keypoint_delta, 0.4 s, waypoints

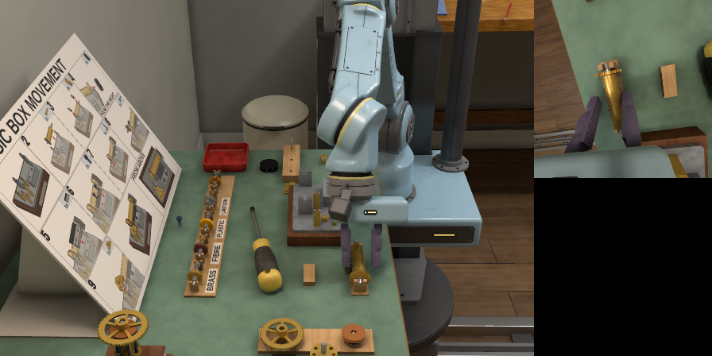R 97 616 777, -3 91 -42, -100 -1 5, 29. Base. Camera 641, -2 52 85, 100 4 0

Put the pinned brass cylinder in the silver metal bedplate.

R501501499500500500500500500 B500500500
